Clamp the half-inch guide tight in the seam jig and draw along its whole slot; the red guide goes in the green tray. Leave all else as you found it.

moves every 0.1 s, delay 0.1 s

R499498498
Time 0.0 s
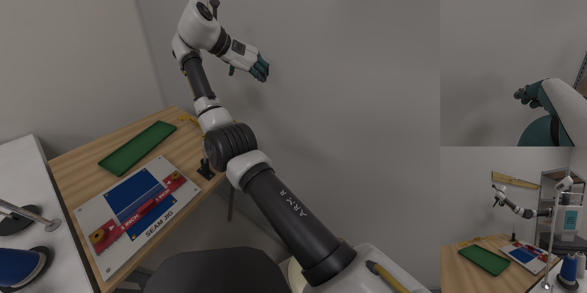C545 R521542388525580554595489472096t515488623i521606624m504606625r487607622l472604602e502557310 E495543

R499495498
R499488498e501489499
R499480498e501480498
R499472498e501472498
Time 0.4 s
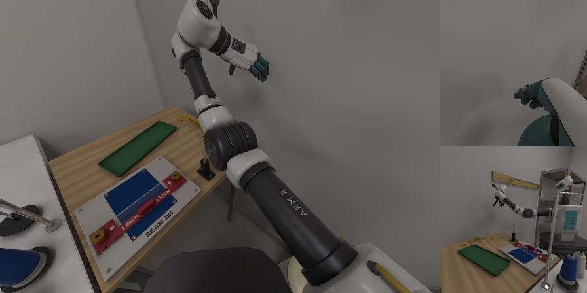C544 R521541389525580554595489472096t515488623i521606624m504606625r487607622l472604602e502557310 E495543

R499475498e501474498
R499477499e501476498
R499479499e501478498
R499481499e501479499
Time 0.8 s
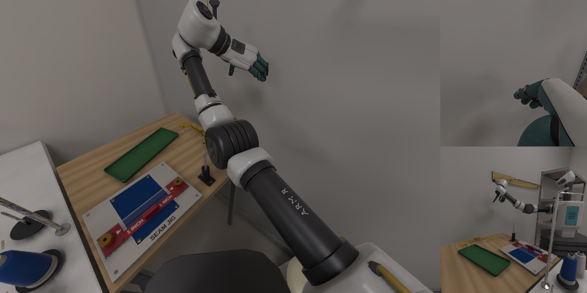C543 R521540390525580554595489472096t515488623i521606624m504606625r487607622l472604602e503555312 E495543

R499483499e500482499
R499483499e500482499
R499482499e500482499
R499486499e500485499
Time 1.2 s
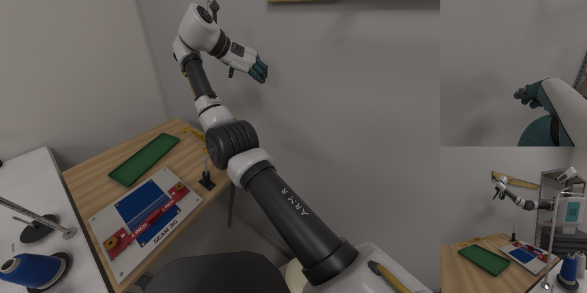C543 R521541391525580554595489472096t515488623i521606624m504606625r487607622l472604602e503555312 E495543

hold
hold
hold
hold
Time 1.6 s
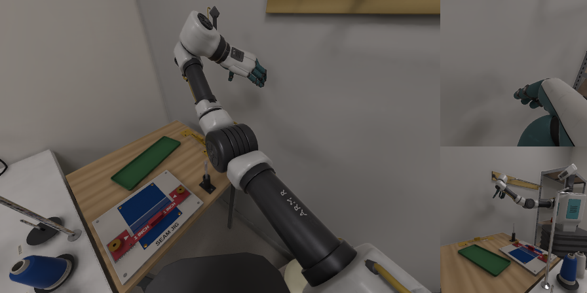C543 R521544392525580554595489472096t515488623i521606624m504606625r487607622l472604602e503555312 E495543

hold
hold
B498501504
R499497498 B493503512
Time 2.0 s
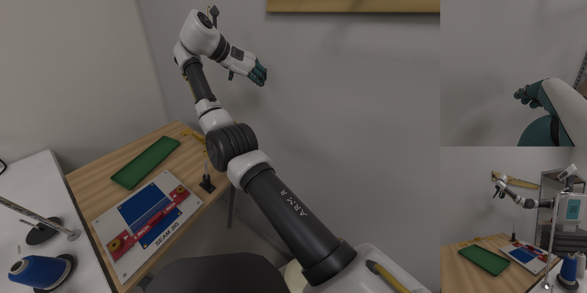C543 R521543392525580554595489472096t515488623i521606624m504606625r487607622l472604602e503555312 E495543

B486507523
B480510534
B474512544
B468514553
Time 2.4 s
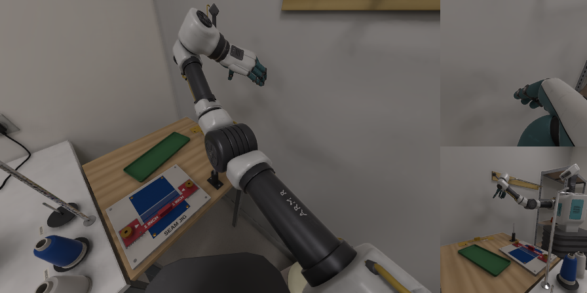C543 R520543391525580554595489472096t515488623i521606624m504606625r487607622l472604602e503555312 E495543

B462517561
B458519568
B456519573
B453520578
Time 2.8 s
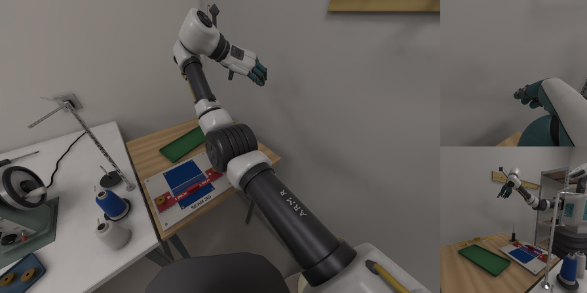C543 R520543391525580554595489472096t515488623i521606624m504606625r487607622l472604602e506555314 E495543

B451520581
B450520582
B451520581
B453520578
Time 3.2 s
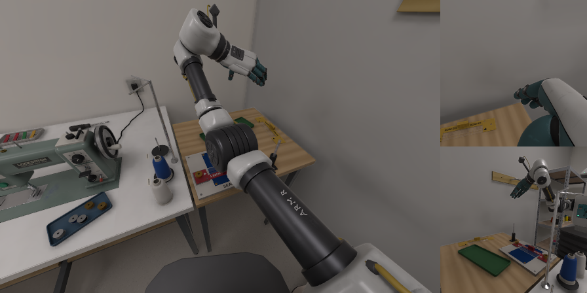C543 R521543391525580554595489472096t515488623i521606624m504606625r487607622l472604602e507555314 E495543

B455519575
B458518570
B463517562
B468515554
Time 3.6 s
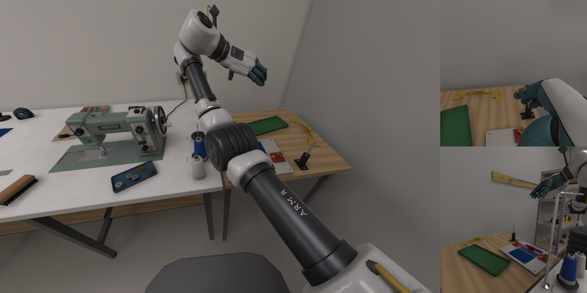C543 R521543392525580554595489472096t515488623i521606624m504606625r487607622l472604602e506555315 E495543

B473512545
B479509535
B485507525
B492504515
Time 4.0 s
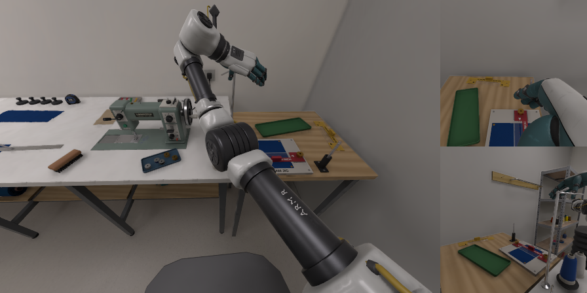C543 R521542392525580554595489472096t515488623i521606624m504606625r487607622l472604602e505555314 E495543

hold
hold
hold
hold
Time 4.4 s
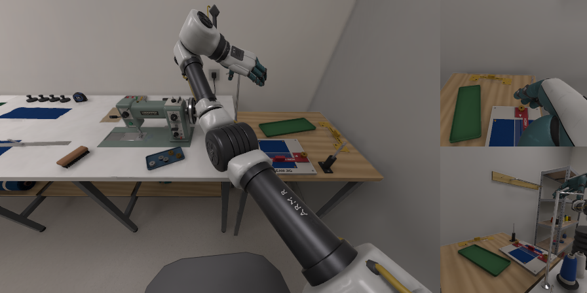C543 R521543392525580554595489472096t515488623i521606624m504606625r487607622l472604602e503555312 E495543

hold
hold
hold
hold
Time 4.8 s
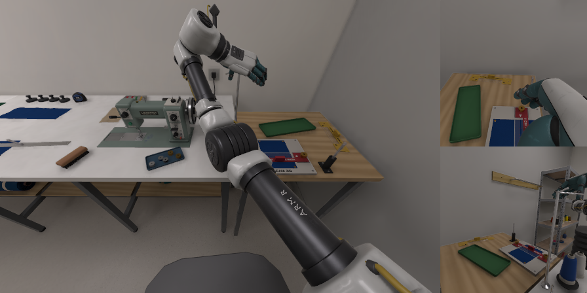C543 R521543392525580554595489472096t515488623i521606624m504606625r487607622l472604602e503555312 E495543

hold
hold
hold
E493498
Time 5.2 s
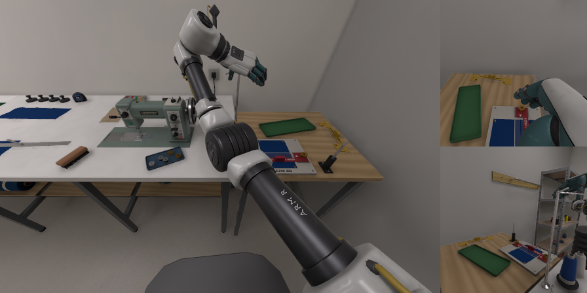C543 R521543392525580554595489472096t515488623i521606624m504606625r487607622l472604602e503555312 E495543

E470493
E438485
E408479
E395475
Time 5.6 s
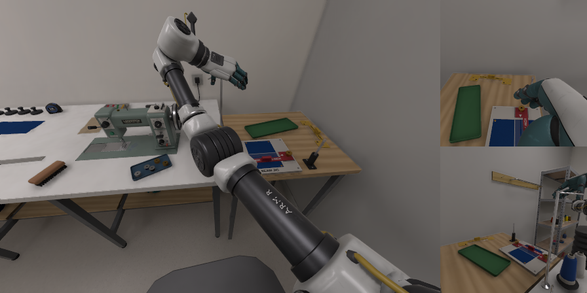C541 R496543393517580557598489487096t515488623i521606624m504606625r487607622l472604602e491556312 E487541

E402477
E428483
hold
hold
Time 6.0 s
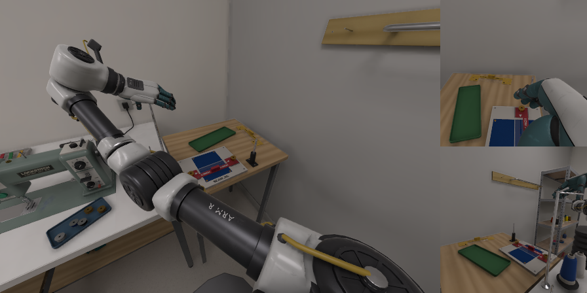C536 R435545380494580559596489525096t515488623i521606624m504606625r487607622l472604602e460557302 E464535

hold
hold
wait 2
R501500499
R504507502498498500500
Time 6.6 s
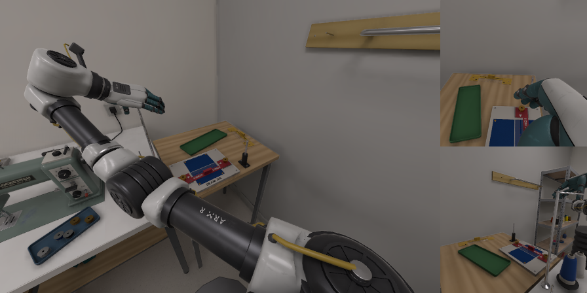C535 R430545377492580559595489528096t515488623i521606624m504606625r487607622l472604602e458558301 E462535

R508516507495496500500
R514529514492493500500
R521540518490491500500
R526545519490489500500
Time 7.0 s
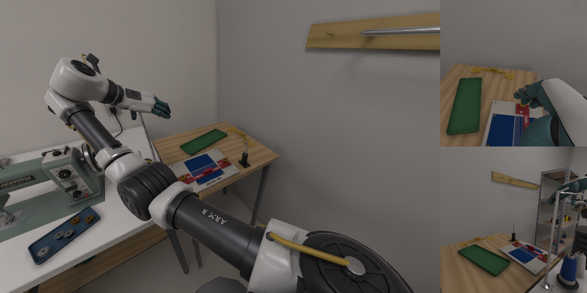C535 R433554382488585552593492535096t515488623i521606624m504606625r487607622l472604602e459563303 E462535

R529545517491489500500
R531544513492488499500
R532544510494487498500
R535542507495486497500
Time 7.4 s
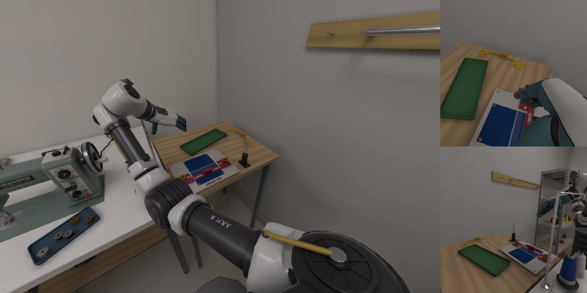C535 R445573388481590538586497551096t515488623i521606624m504606625r487607622l472604602e466580306 E462535

R538540505496486496500
R541537501498485495500
R542534497500484494500
R542530493501483493500
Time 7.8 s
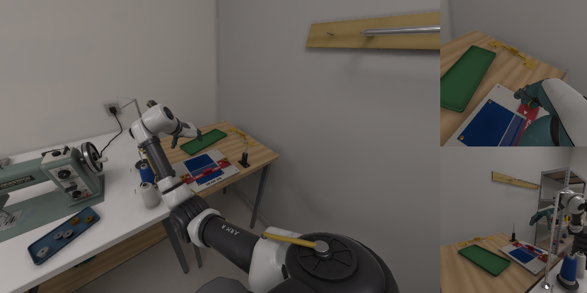C535 R460590390479593530573495568096t515488623i521606624m504606625r487607622l472604602e477599306 E462535

R541525490502482492500
R539520486504483491500
R536515484505483490500
R532511482505484490500
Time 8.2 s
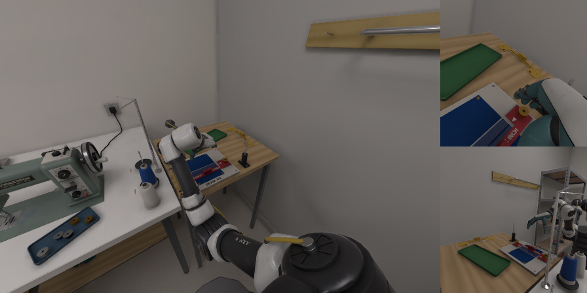C535 R476600386482594529554485583096t515488623i521606624m504606625r487607622l472604602e491615302 E462535

R529508482505485490500
R522504485504488491500
R515501488503491494500
R507499493502495497500
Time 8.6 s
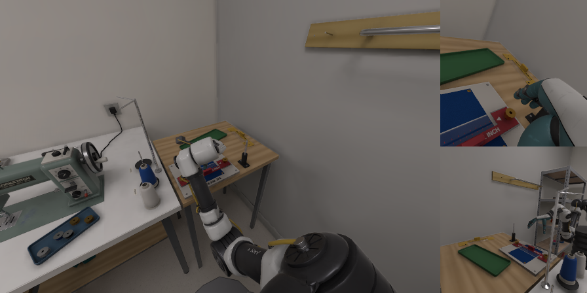C535 R487604380488594532534474590096t515488623i521606624m504606625r487607622l472604602e504625297 E462535

hold
hold
hold
hold
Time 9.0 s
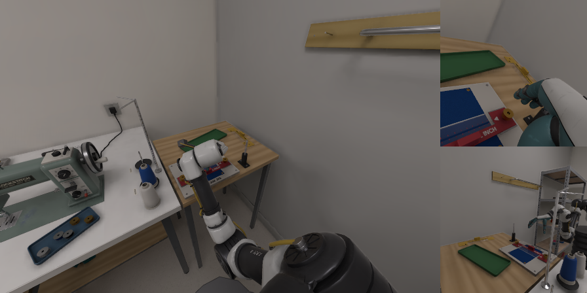C535 R488604379489594533531472591096t515488623i521606624m504606625r487607622l472604602e507627296 E462535

hold
R500497497
hold
hold
hold
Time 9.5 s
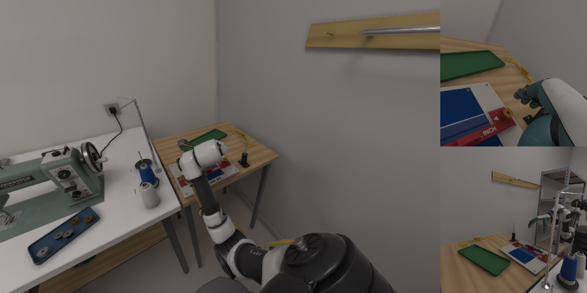C535 R488603379489594532531472591096t515488623i521606624m504606625r487607622l472604602e507627296 E462535

hold
Ri501500500r500494501l500499500
Ri502500500m501500500r500467498l502482507
Rm502500500r502438474l505451500
Ri502500500m502500500r502445453l507438474
Rr503470452l505457455
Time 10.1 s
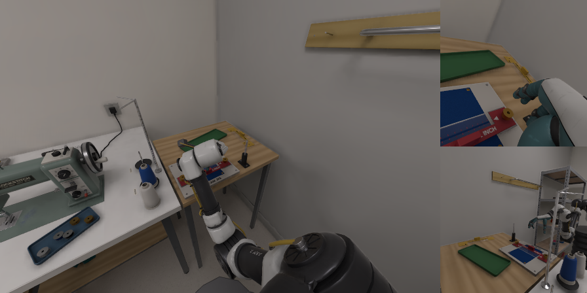C535 R488603379489594532531472591096t515488623i523605624m505606625r487555608l474568608e507627296 E462535

Rl503485459
Rl500500480
hold
R500499500499501500500t500510501i500486501m500489500r500501496l500500498
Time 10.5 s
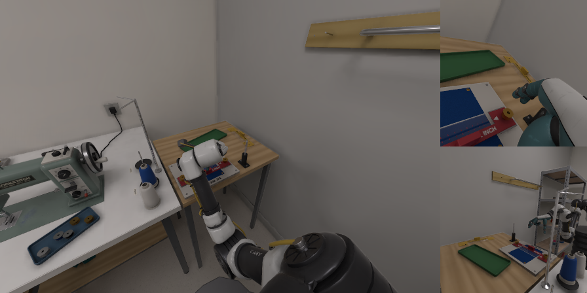C535 R488603379489594532531472591096t515488623i524605624m506606625r490539570l478539561e507627296 E462535

R502501504498503499500t500512501i500485501m500488500
R504503509497505499500t500514501i500487500m500488500
R507506515496507499500t500512500i500489500m500488500
R509508519494509499500t500513500i500488500m500488500
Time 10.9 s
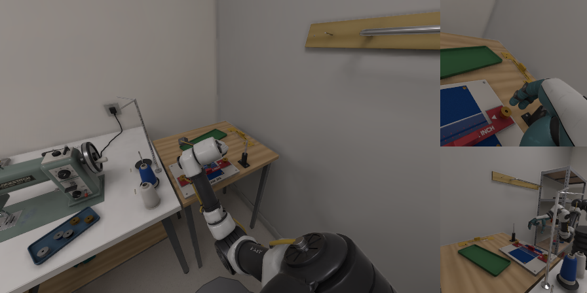C535 R490605383491595529537476590071t515503624i524588625m506591625r490540566l478539560e508625299 E462535

R511511524493511499500t500512500i500488500m500488500
R512512526492512498500t500511500i500495500m500489500
R513513527492512498500t500503500i500496500m500495500
R513512528492513499500t500502500m500496500
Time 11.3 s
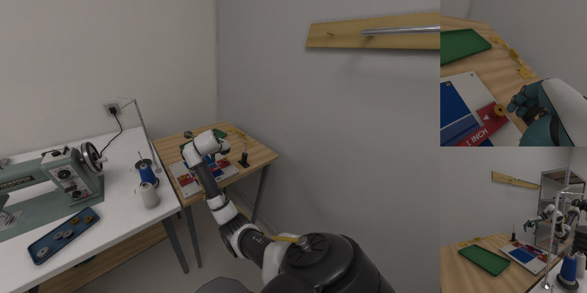C535 R494610391497598521548483586047t515516624i524577626m506578625r490540566l478539560e510622306 E462535

R514512528492513500500t500501500
R514512528492513500500t501516498i499492499m500492498r500500498l501500498
R514513527492512500500t500505499i500497499m500497499r500500499l501500500
R513513525493512500500t500499500i500502500m500501500r501500500
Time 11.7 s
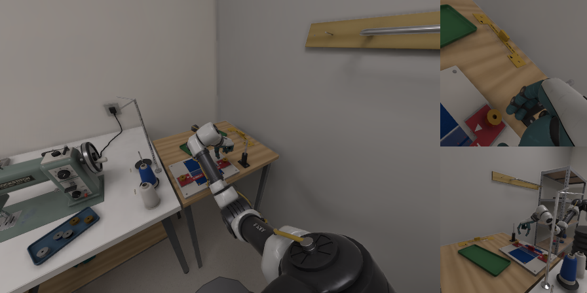C535 R500616403500600509563493577034t516523624i523572625m506573624r490540565l479539559e512614316 E462535

R511512522494511500500r500500501l500500501
R509511517495508500500
R505511510497505500500
R503509504
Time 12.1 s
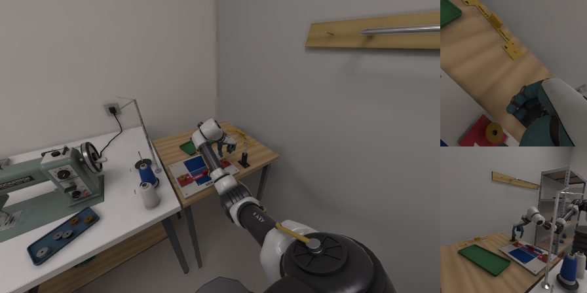C535 R504622411500600500573500569041t515519624i524575625m506575625r490540566l479539560e510606323 E462535

R501504500500501500500
hold
hold
hold
hold
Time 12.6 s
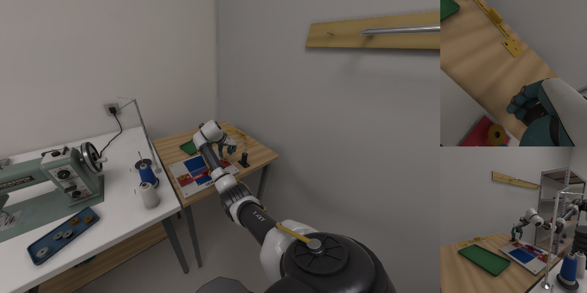C535 R505624412500600499574500567042t515519624i524576625m506575625r490540566l479539560e510605323 E462535

R498502497
R497507496
R497515496
R499519498
R500518498
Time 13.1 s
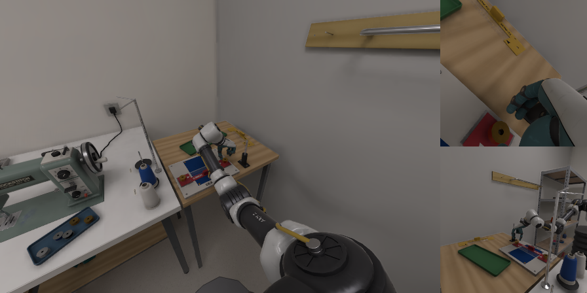C535 R504627411500600500574500568042t515519624i524576625m506575625r490540566l479539560e510606322 E462535

R500512498
R499505498
hold
R500498499501500500500
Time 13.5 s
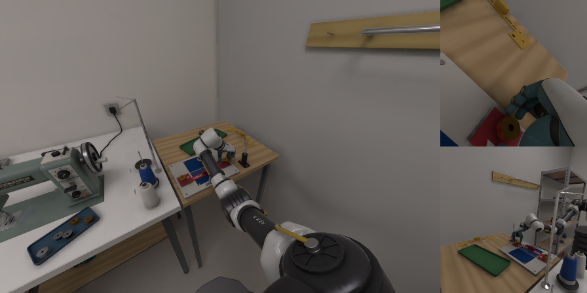C535 R504634411500600499574500568042t515519624i524576625m506575625r490540566l479539560e511608321 E462535

hold
hold
Rt500505500i500495500m500496500
hold
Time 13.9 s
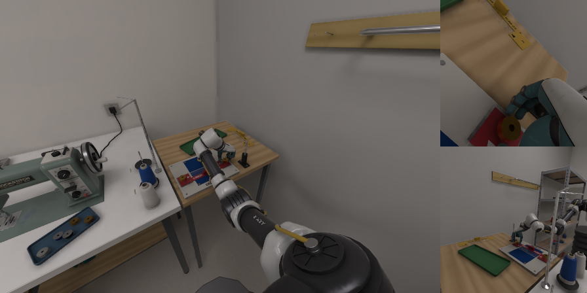C535 R504634411500600500574500568042t515519624i524575625m506575625r490540566l479539560e511608321 E462535

Rt500505500i500495500m500496500
Rt500504500i500495500m500496500
Rt500504500i500495500m500496500
Rt500499500i500495500m500496500
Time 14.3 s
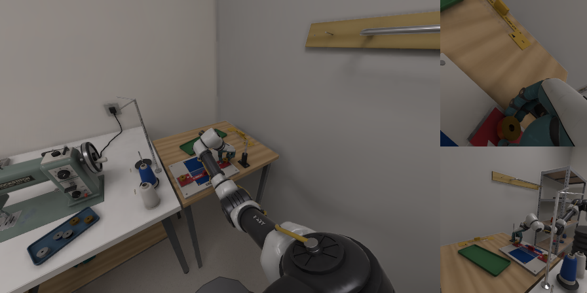C535 R504634411500600500574500568030t515524624i524569625m506570625r490540566l479539560e511608321 E462535

Ri500499500m500496500
Rm500496500
Rm500495500
R499498498500498500500t500508499i499495499m500498499
R499498498500490500500t501520495i499489497m500493496r500500497l501500498
R499498498500481500500t503529490i498484495m500487494l501500497
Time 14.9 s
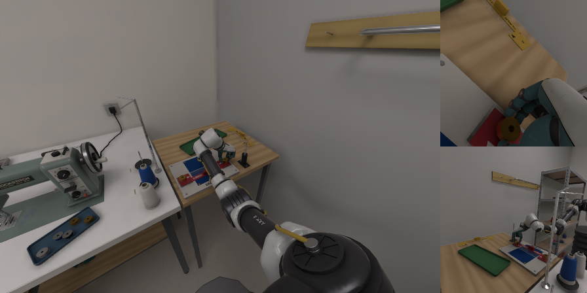C535 R504633411500600500573500568028t515524624i524567626m506565626r490540566l479539560e511608321 E462535

R500497498500476500500t502522493i498487496m500489495r500500497
R500497498500475500500m500489496r500500497l501500497
R500497498500474500500r500500497
R500497498501472500500r500500497l501500498
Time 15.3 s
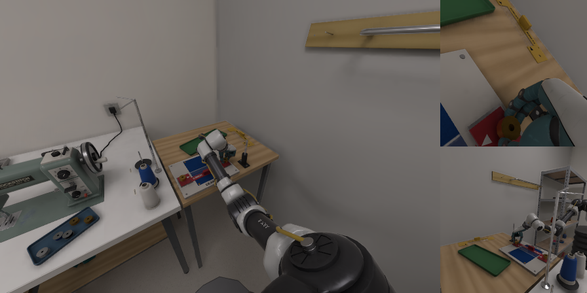C535 R504634411500600500550500586024t516527624i524566625m506565625r490540562l479539557e518613318 E462535

R500498498500470500500r500500497l500500498
R500497498500469501500l500500498
R500497498500467501500t501524492i498485496m499488495r500501497l500501498
R499498498500468500500t501527490i498484495m499486494l500501498
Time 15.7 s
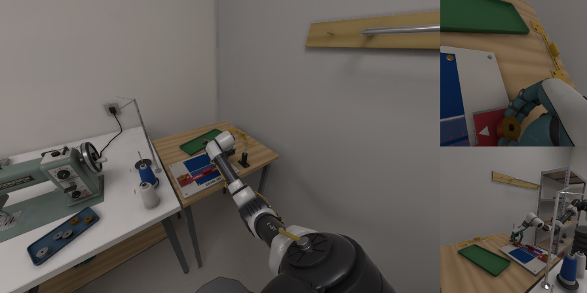C535 R504634411500600500512500599024t516527624i524566625m506565625r490540559l479539554e528615317 E462535

R499498498500478500500t502530488i498482494m499485493
Rr500501499l500501499
Rt501522492i497486495m500488495l500501499
Rt501520494i497487496m501490496r500501499
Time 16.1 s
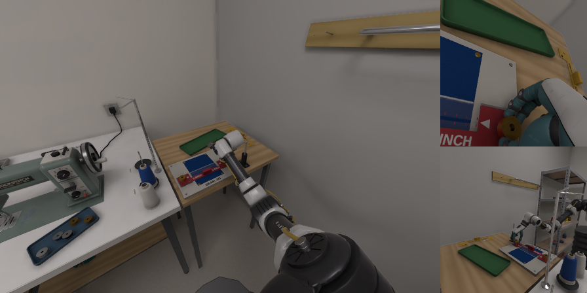C535 R504634411500600500481500598023t516527624i525566625m505565625r490541557l479540552e536614317 E462535

Rt502523492i497486495m501488495r499501499l500501499
R500497498500495500500t503529489i498483494m500486494r499502499
R500497498500487500500t503531488m500485494
R500497498500481500500
R500497498500478500500t502523493i498486496m500489496
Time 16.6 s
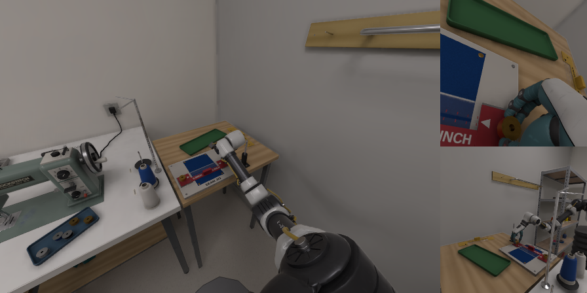C535 R504634411500600500474500596024t515527624i524566625m506565625r490543556l478542551e539613318 E462535

R500497498500482500500t502524492m499488495
R500497498500490500500t503527490i497484495m499486494
Rt503530488i497483494m499485493
hold
